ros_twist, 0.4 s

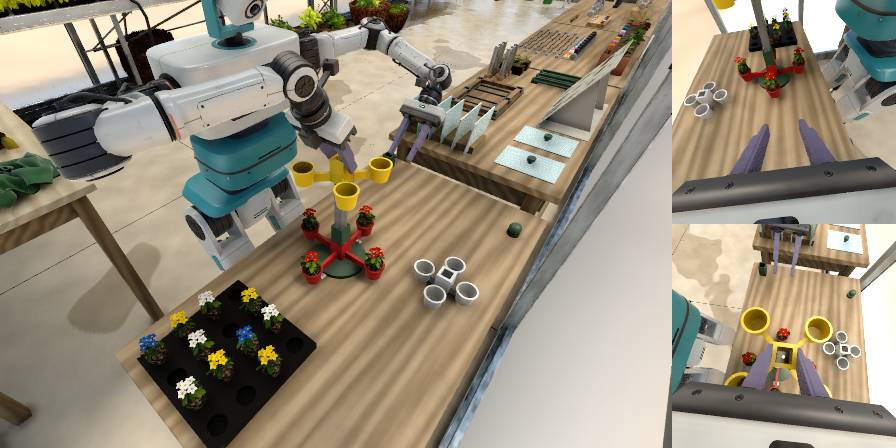R 391 3 325, 0 50 -87, 100 -1 0, 39. L 360 334 175, 0 -71 -71, -100 0 0, 54. Base. Camera 787 -501 749, -46 56 -69, 77 64 0

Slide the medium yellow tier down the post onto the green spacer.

right_twist: {linear: {x: 0.002, y: -0.001, z: -0.200}, angular: {x: 0.00, y: 0.00, z: 0.00}}
right_gripper: {position: 0.029}
left_twist: {linear: {x: 0.000, y: 0.000, z: 0.000}, angular: {x: 0.00, y: 0.00, z: 0.00}}
left_gripper: {position: 0.054}
cmd_vel: {linear: {x: 0.000, y: 0.000}, angular: {z: 0.000}}
